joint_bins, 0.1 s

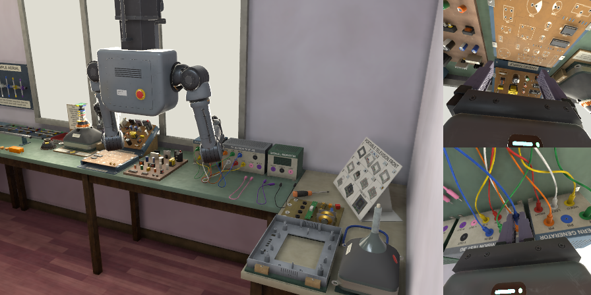R joints -1 13 -18 108 -14 -81 40, 471 -178 126, 39 -3 -92, 8 100 0, 12. L joints -5 -10 33 124 53 -100 -87, 337 439 184, 39 -1 -92, 2 100 0, 94. Torso joints 529. Base. Camera -1500 -1006 887, 87 36 -33, 38 -92 0

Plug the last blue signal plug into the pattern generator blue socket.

137 126 113 122 133 124 133 1 128 128 128 128 128 128 128 255 128 128 128 128
